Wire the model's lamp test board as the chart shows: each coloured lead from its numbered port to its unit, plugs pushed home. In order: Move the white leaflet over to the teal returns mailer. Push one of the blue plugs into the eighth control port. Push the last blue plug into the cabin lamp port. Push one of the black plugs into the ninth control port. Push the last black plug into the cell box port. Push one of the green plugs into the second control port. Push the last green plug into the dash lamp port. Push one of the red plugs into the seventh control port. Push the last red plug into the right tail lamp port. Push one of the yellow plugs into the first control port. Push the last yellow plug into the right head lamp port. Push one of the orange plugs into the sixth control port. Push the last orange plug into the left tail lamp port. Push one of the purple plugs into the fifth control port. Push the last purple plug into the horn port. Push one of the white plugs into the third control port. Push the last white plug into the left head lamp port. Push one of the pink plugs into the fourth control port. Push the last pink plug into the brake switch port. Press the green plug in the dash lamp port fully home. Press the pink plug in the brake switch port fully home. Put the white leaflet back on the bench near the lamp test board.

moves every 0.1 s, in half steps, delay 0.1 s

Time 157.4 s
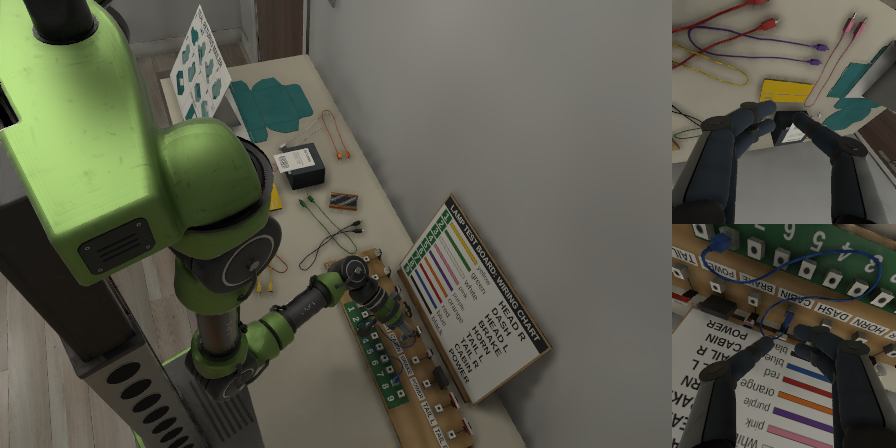C553 R562782385545589504439527575022t500480646i512519646m488519646e465721336 L457767480517587546450467580018t500518645i512483646m488483646e371714430

R491482549534530517500 L497496503512510508500
R489488554535530518500 L499494503513512510500
R489488558536530520500 L498494501513514510500
R485488560536530520500 L499494498514514509500
R482486563535530523500 L499494498515516511500
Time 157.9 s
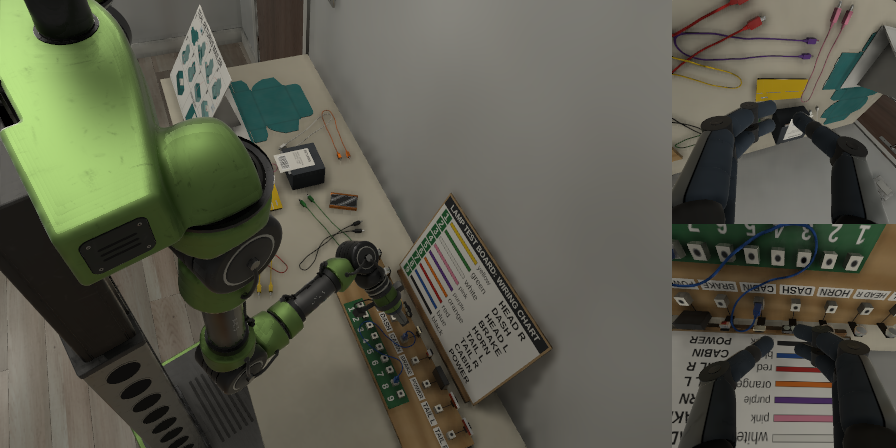C553 R559778395537591517454502589022t500480646i512519646m488519646e469722340 L457766481515584551459458581018t500518645i512483646m488483646e371714432

R479486566534528525500 L499492496515516511500
R478486569534528525500 L500492496515518511500
R477486572534528525500 L500492496515518511500
R475484574532528526500 L502492493516520513500
R474480575531528529500 L502490493518520512500
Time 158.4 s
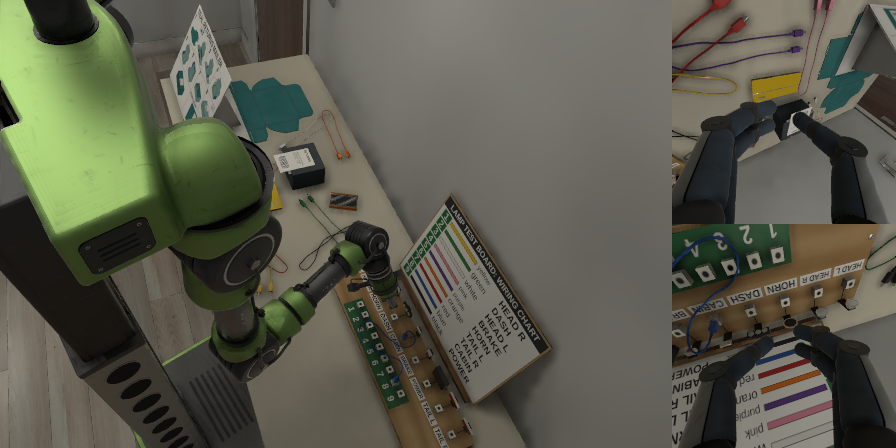C553 R555776409527591532474475593022t500480646i512519646m488519646e474722345 L457764480515580558472447580018t500518645i512483646m488483646e369713435

R472476577531528529500 L501490491518520512500
R471472578531530531500 L498492490516520513500
R470470583531530529500 L498492490514520514500
R470464583531530529500 L497492488514520514500
R471460585529530529500 L496492489514520514500
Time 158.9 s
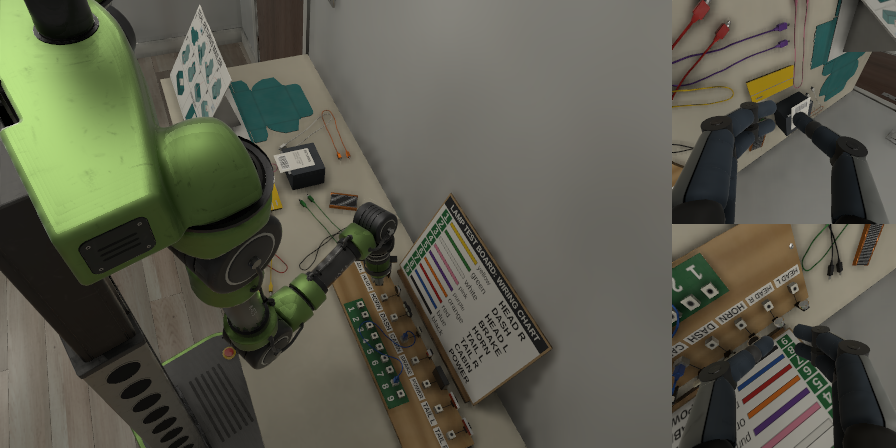C553 R549771425518587546500453588022t500480646i512519646m488519646e480722352 L457763479516575564488437576018t500518645i512483646m488483646e367712440

R473454584529530529500 L494492490514518514500
R474450586529530529500 L492492490513518512500
R474444586529530529500 L491490488511516513500
R474438586528532528500 L489490489511516513500
R475432585528532528500 L487488490510516513500
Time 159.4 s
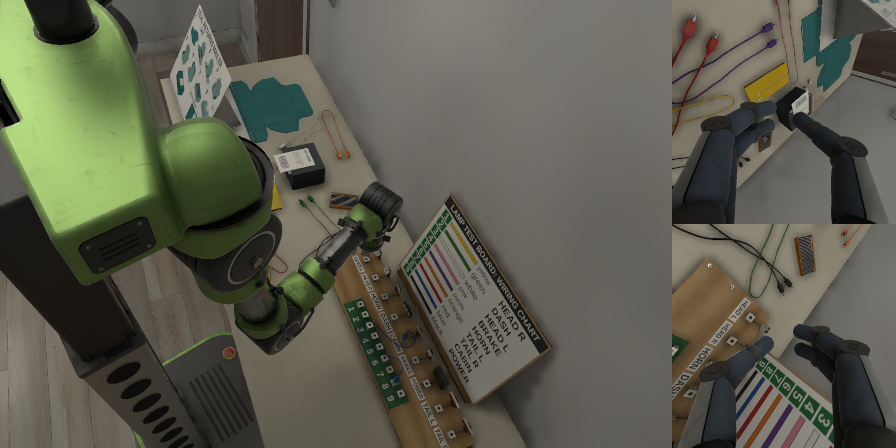C553 R544762442513580559528440575022t500480646i512519646m488519646e485720358 L456761477518570569503430571018t500518645i512483646m488483646e365710445

R475426585530532527500 L488490492510514513500
R475420583530532527500 L486488492510514513500
R476416580530532527500 L486486492509512512500
R477410578530534527500 L487484494509512512500
R474408577530532527500 L487482494508512510500
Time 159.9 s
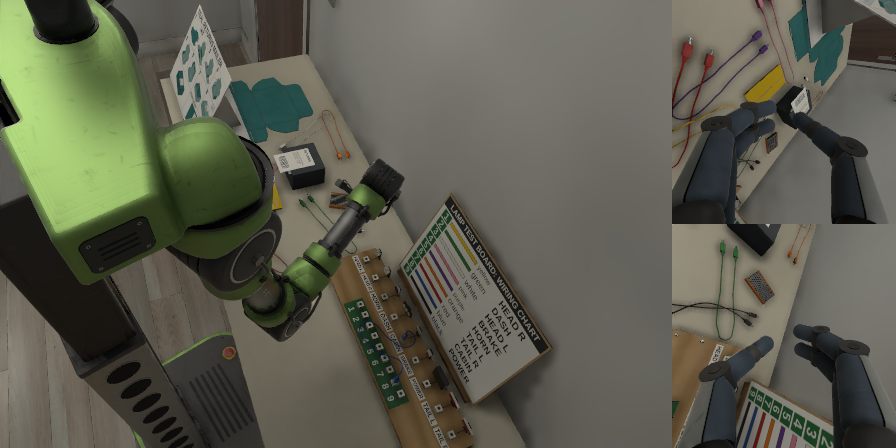C553 R539747460514570570554435554022t500480646i512519646m488519646e489719364 L454759476518568571516426566018t500518645i512483646m488483646e363708450

R473404573528532528500 L488480496510512509500
R471402569528532528500 L490478495510510509500
R470398566528532528500 L492476497509510507500
R468396560528532528500 L494472496511510506500
R466394556529530529500 L494470496511510506500
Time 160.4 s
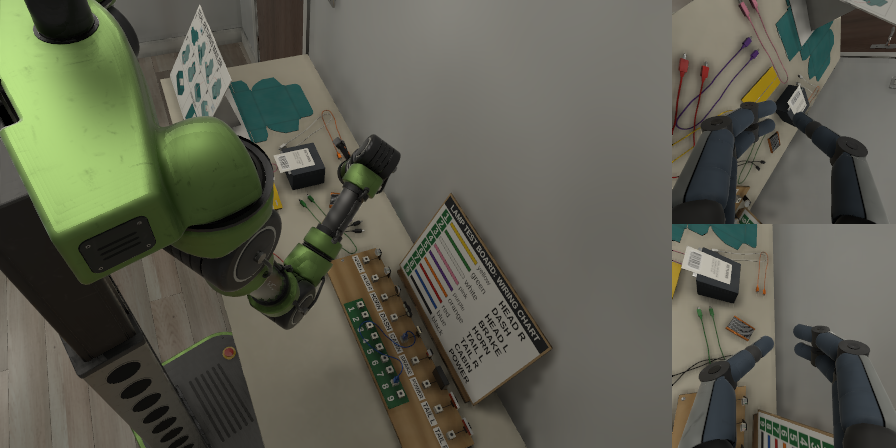C553 R534728474519559578575439527022t500480646i512519646m488519646e491717369 L452755475520564574525424560018t500518645i512483646m488483646e361706455

R463394553529530529500 L496468495513510506500
R461394548528528532500 L499466496512512504500
R459400542527526530500 L500466496512512504500
R468426528520518524500 L500474496
R480456514 L500484496
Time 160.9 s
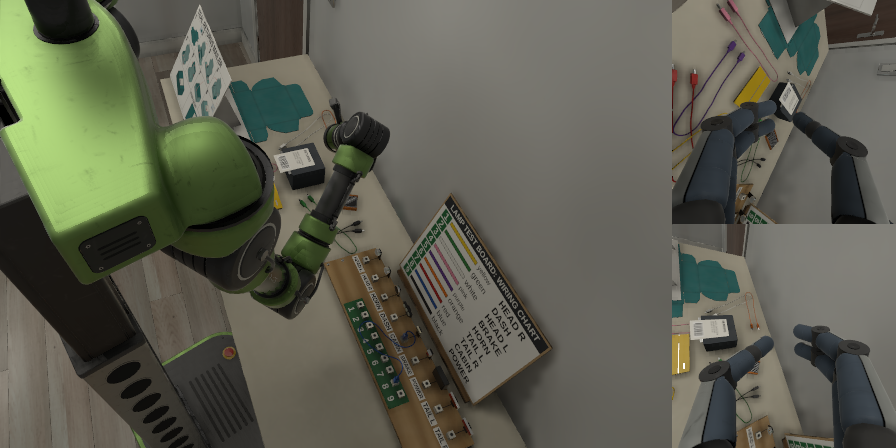C553 R527708485524549584589454501022t500480646i512519646m488519646e491716374 L452748475523559577532420551018t500518645i512483646m488483646e360704459

hold
L499496498502500499500
R501498497
hold
B500501499
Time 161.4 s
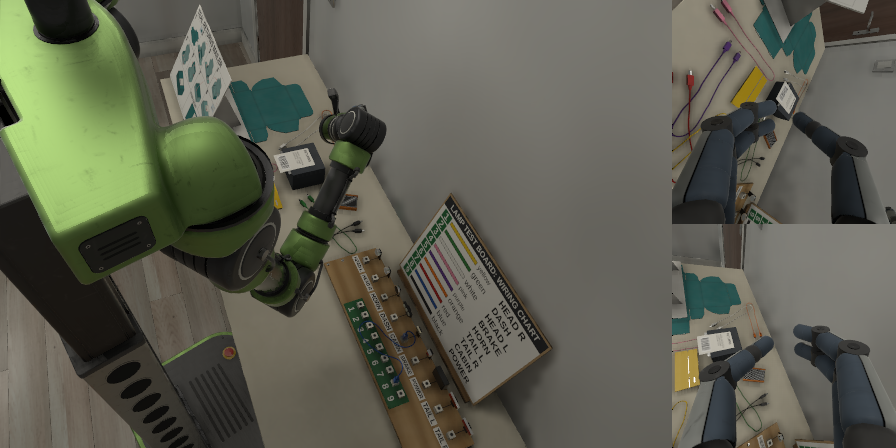C553 R525704486524547585591458497022t500480646i512519646m488519646e491715375 L452747475524558578533420550018t500518645i512483646m488483646e360703461

B501507494
B503519484
B505533472
L496502506 B507544462
B509552456
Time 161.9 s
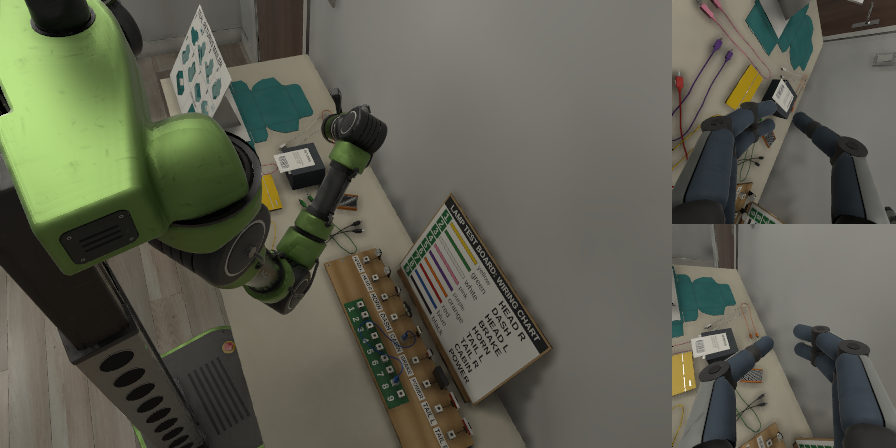C553 R528704487529547584590458492022t500480646i512519646m488519646e488715378 L454747480528558577536419547018t500518645i512483646m488483646e360703469

B510557452
B510557452
B509552455
B508544462
B506533470
